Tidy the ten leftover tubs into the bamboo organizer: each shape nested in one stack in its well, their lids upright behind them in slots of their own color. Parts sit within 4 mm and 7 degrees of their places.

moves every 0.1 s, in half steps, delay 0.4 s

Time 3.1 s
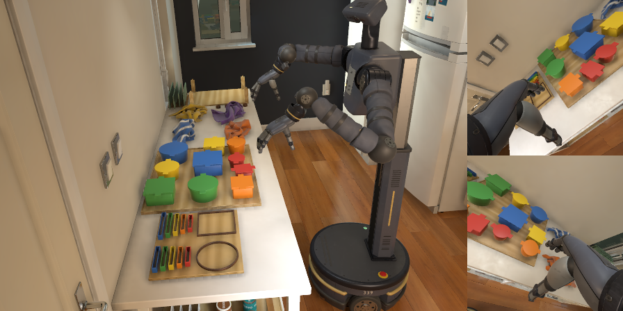C527 R529652693500600500400500506096t515488623i521606624m504606625r487607622l472604602e565617772 L531661578500600500600500494096t515512623i521394624m504394625r487393622l472396602e617655551

B507500560
B507500565
B507500569
B507501573
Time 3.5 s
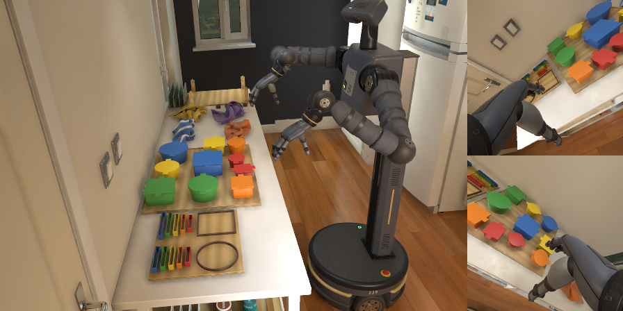C527 R527652676500600500400500493096t515488623i521606624m504606625r487607622l472604602e552617760 L544661562500600500600500508096t515512623i521394624m504394625r487393622l472396602e632655548

R503498499 L504500500 B508501576
B508501579
B509501581
B509501583
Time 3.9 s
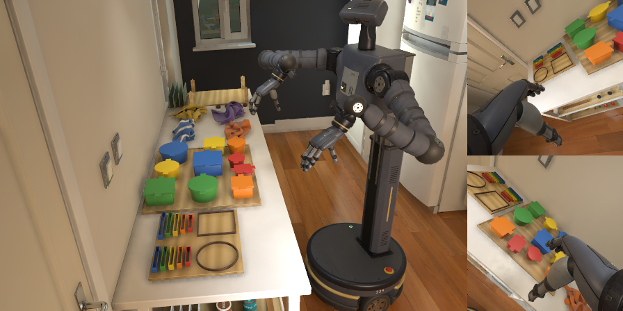C527 R527652651500600500404500473096t515488623i521606624m504606625r487607622l472604602e536617739 L567661542500600500596500527096t515512623i521394624m504394625r487393622l472396602e655655546

B509501584
B508501584
B508501583
B508501582
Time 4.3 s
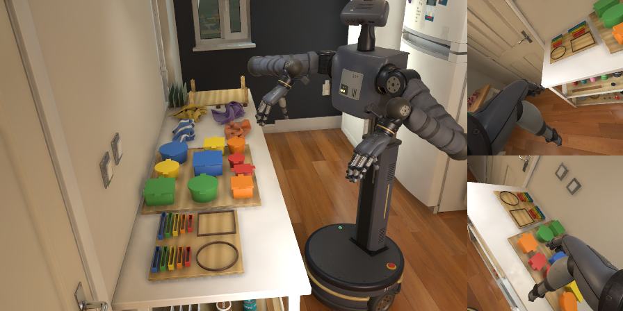C527 R534652621500600500413500450096t515488623i521606624m504606625r487607622l472604602e521617709 L599661525500600500587500550096t515512623i521394624m504394625r487393622l472396602e683655550

B509501580
B508501578
B508501574
B507501571
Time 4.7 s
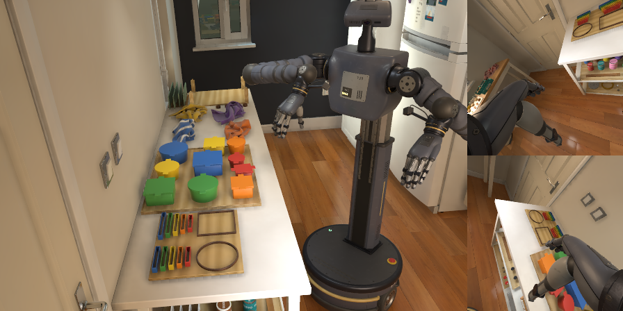C527 R549652592500600500429500430096t515488623i521606624m504606625r487607622l472604602e514617675 L636661517500600500571500570096t515512623i521394624m504394625r487393622l472396602e711655562

L499498502 B507501567
B506501562
B506501557
R497500501 B505501551
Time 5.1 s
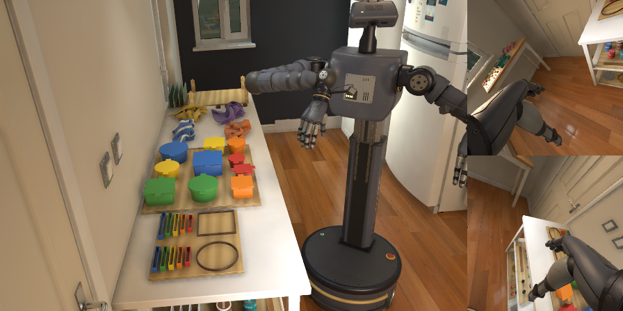C527 R568652570500600500447500415096t515488623i521606624m504606625r487607622l472604602e516617642 L671661517500600500553500585096t515512623i521394624m504394625r487393622l472396602e734655579

B505500546
B504500539
L498500499 B503500533
B502500526
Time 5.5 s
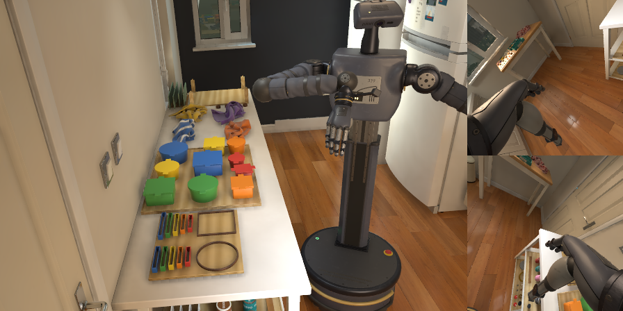C527 R587652556500600500463500407096t515488623i521606624m504606625r487607622l472604602e523617616 L698661523500600500536500593096t515512623i521394624m504394625r487393622l472396602e748655596

R497500501 B502500519
L497498501 B501500511
R497500501 L496498499 B501500504
B507500500
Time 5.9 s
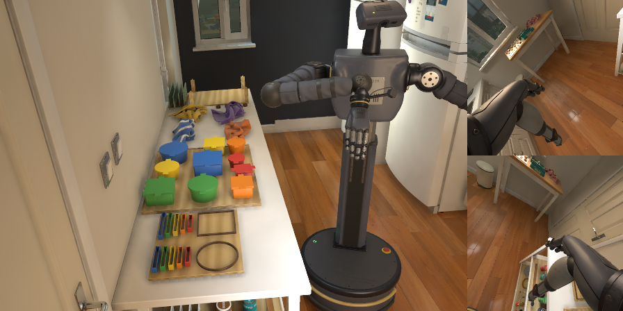C527 R600652550500600500474500403096t515488623i521606624m504606625r487607622l472604602e529617600 L713662529500600500526500597096t515512623i521394624m504394625r487393622l472396602e756655608

R497500501 B518500500
B531500499
B542500498
L497506490 B551500498
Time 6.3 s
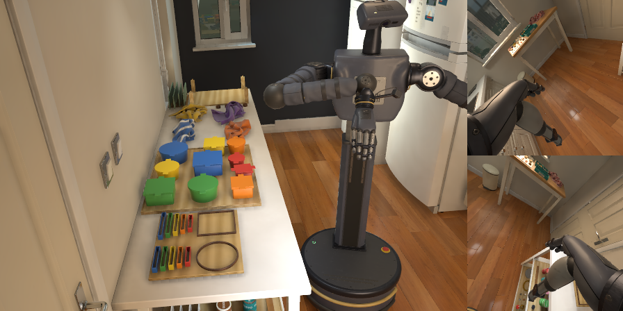C527 R603652548500600500477500403096t515488623i521606624m504606625r487607622l472604602e532617596 L717661530500600500523500597096t515512623i521394624m504394625r487393622l472396602e758655612

B557500498
B562500499
B564500499
B564500500
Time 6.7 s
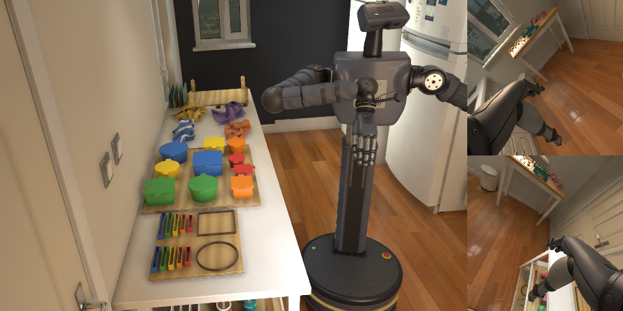C527 R600652534500600500477500403096t515488623i521606624m504606625r487607622l472604602e529617584 L714661516500600500523500597096t515512623i521394624m504394625r487393622l472396602e756655600

B562500500
B557500500
B549500500
B539500500
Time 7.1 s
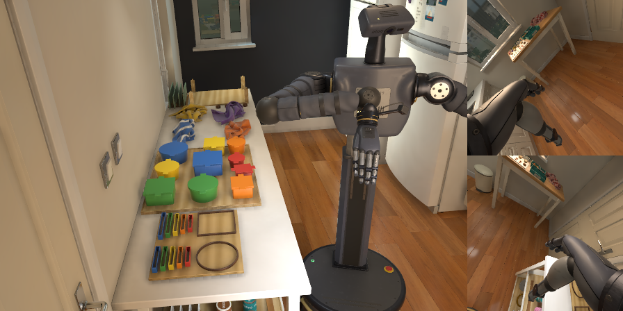C527 R593652507500600500477500403096t515488623i521606624m504606625r487607622l472604602e523617558 L707661490500600500523500597096t515512623i521394624m504394625r487393622l472396602e750655574

B528500500
B516500500
B505500499
B501500495
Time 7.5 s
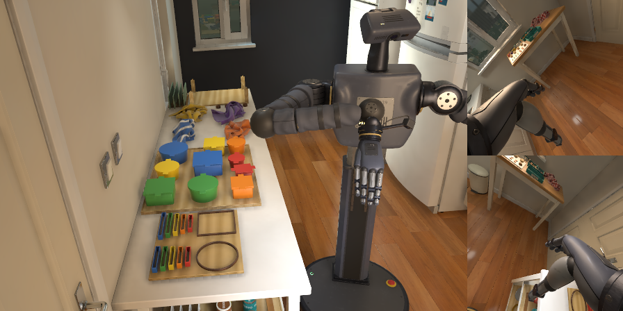C527 R588653483500600501477501403096t515488623i521606624m504606625r487607622l472604602e517617534 L702662466500600500523500597096t515512623i521394624m504394625r487393622l472396602e744655550

B501500488
B503500479
L496502494 B504500470
R495502496 B506500462
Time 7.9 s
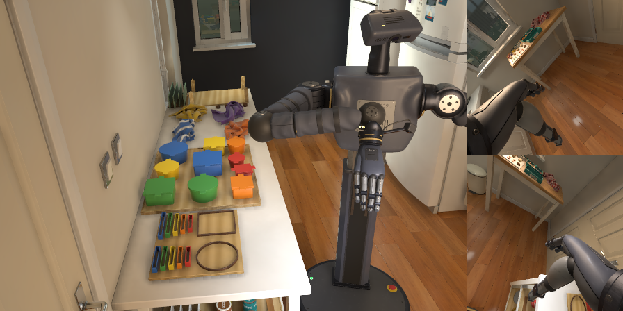C527 R586653478500600500476500403096t515488623i521606624m504606625r487607622l472604602e515617526 L700662460500600500523500597096t515512623i521394624m504394625r487393622l472396602e742655542

L496500499 B507500454
B507500447
L497498501 B508499441
R497500501 B509499436
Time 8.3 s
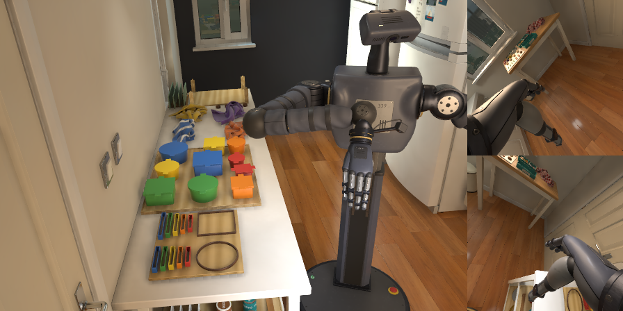C527 R577652480500600500470500405096t515488623i521606624m504606625r487607622l472604602e511617532 L689661453500600500530500595096t515512623i521394624m504394625r487393622l472396602e738655534

B510499431
B510499427
R499500502 B511499423
B511499420
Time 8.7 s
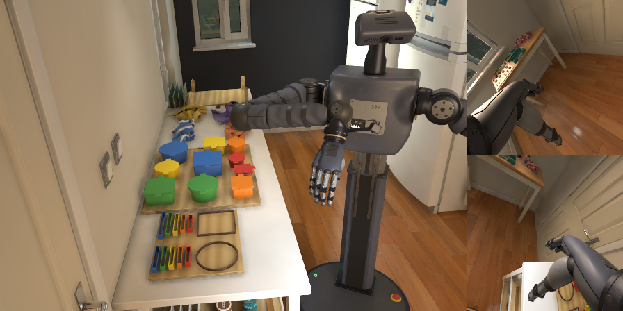C527 R557652486500600500454500411096t515488623i521606624m504606625r487607622l472604602e501617547 L663661441500600500546500589096t515512623i521394624m504394625r487393622l472396602e725655513

B511499418
L497500501 B512499418
B512499418
R499500502 B511499418
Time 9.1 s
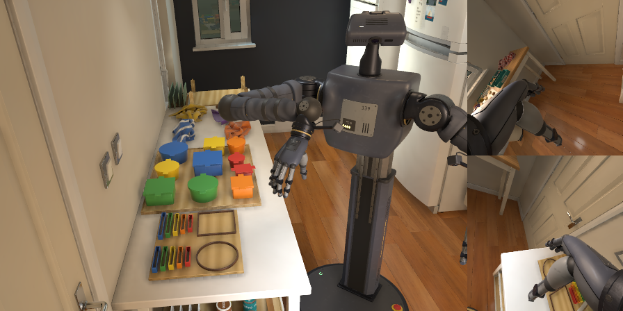C527 R532652499500600500435500424096t515488623i521606624m504606625r487607622l472604602e491617570 L625661431500600500564500576096t515512623i521394624m504394625r487393622l472396602e703655488

B511499419
B511499422
B511499426
L502498501 B510499430
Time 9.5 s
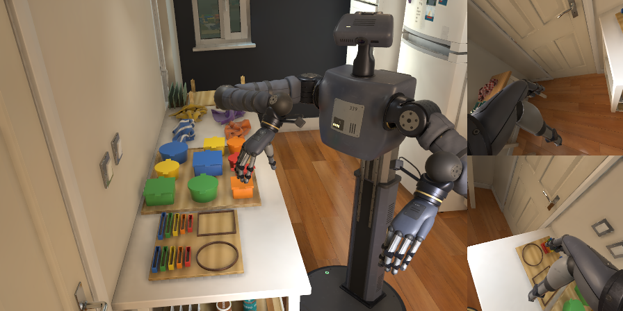C527 R508652520500600500419500442096t515488623i521606624m504606625r487607622l472604602e486617599 L582662431500600500581500558096t515512623i521394624m504394625r487393622l472396602e671655466

B509499435
B508499440
R503498499 B508499446
B507499453
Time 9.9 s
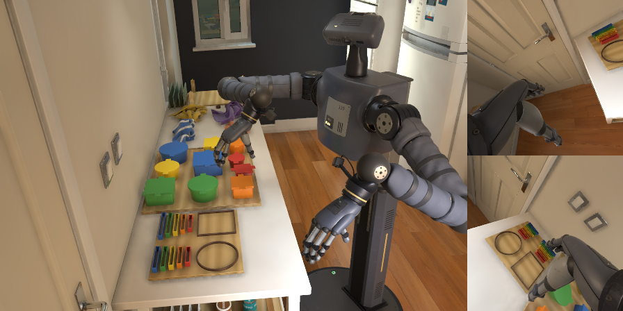C527 R491652544500600500407500463096t515488623i521606624m504606625r487607622l472604602e489617627 L542661440500600500593500538096t515512623i521394624m504394625r487393622l472396602e637655454

L501500498 B505499460
B504499468
L504500500 B504499475
L504500500 B503500484
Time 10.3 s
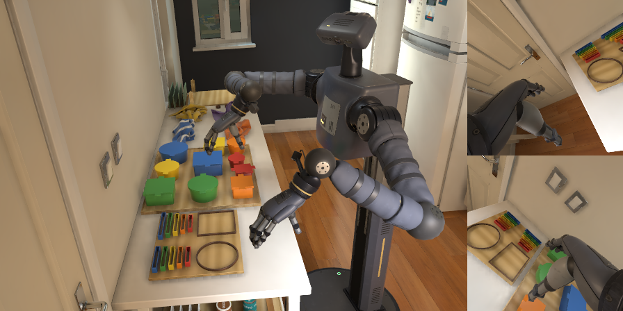C527 R483652564500600500402500480096t515488623i521606624m504606625r487607622l472604602e495617647 L515661453500600500598500521096t515512623i521394624m504394625r487393622l472396602e609655450

R501500498 L503500499 B501500492
hold
hold
L503500499
